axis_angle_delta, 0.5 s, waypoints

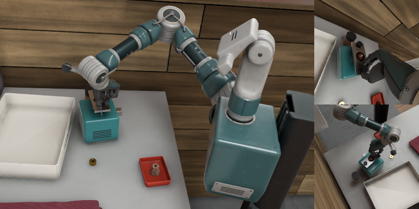R 493 -217 169, 0 2 -100, -13 -99 -2, 17, tips 15 26 124, 23 59 125, 6 58 124, -9 41 57, -21 40 52. Base. Camera 183 781 953, 9 -80 -59, -98 -19 11

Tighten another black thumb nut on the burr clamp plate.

position: -0.3 0.2 0.0; rotation: -0.01 0.02 -1.00 64.7; gripper: 0.3; thumb: 0.3 1.7 -0.5; index: -0.1 -0.7 -0.2; middle: 0.0 -0.4 -0.2; ring: -0.1 0.3 -0.2; little: 0.0 0.1 -0.1
base: 0.0 0.0 0.0
